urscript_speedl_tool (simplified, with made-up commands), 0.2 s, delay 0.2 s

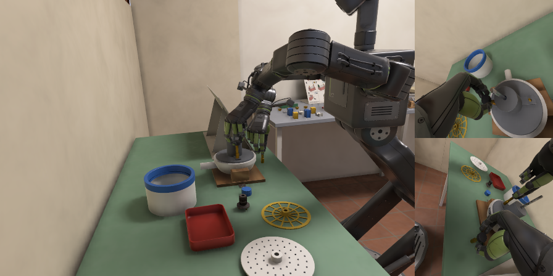R 189 396 1038, 0 100 0, -48 0 -88, 32, tips 15 24 124, 24 70 125, 6 70 125, -10 40 66, -22 39 59. L 79 312 914, 0 100 1, 87 0 49, 17, tips 17 -31 124, 24 -62 125, 6 -63 125, -10 -40 61, -21 -40 55. Base. Camera 457, -2 31 95, 100 7 0

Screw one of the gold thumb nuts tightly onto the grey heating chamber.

right: speedl(in_tool([0.001, 0.002, 0.000, 0.00, 0.00, 0.00]), a=5)
right: rq_move(169)
right: set_thumb([0.000, 0.000, 0.000])
right: set_index([0.000, 0.000, 0.000])
right: set_middle([0.000, 0.000, 0.000])
right: set_ring([0.000, 0.000, 0.000])
right: set_little([0.000, 0.000, 0.000])
left: speedl(in_tool([-0.003, 0.000, 0.001, 0.01, 0.01, 1.83]), a=5)
left: rq_move(252)
left: set_thumb([-0.007, -0.001, -0.001])
left: set_index([0.000, 0.000, 0.000])
left: set_middle([0.000, 0.000, 0.000])
left: set_ring([0.000, -0.004, -0.007])
left: set_little([-0.001, -0.004, -0.005])
set_base([0.000, 0.000, 0.00])
